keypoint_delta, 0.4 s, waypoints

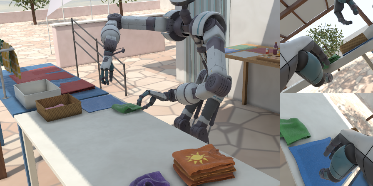R -245 599 2221, 3 100 7, -40 8 -91, 40, tips 21 28 153, 30 88 154, 6 88 154. L -28 749 2106, -73 56 -38, 50 83 26, 26, tips 21 -35 153, 29 -81 154, 6 -81 154. Base. Camera 747, -2 30 95, 100 5 0

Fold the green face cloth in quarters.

R500500500501499505498500496t500501500i500500500m500500500 L497499499504507499494488493t500507500i500493500m500493500 B500500500
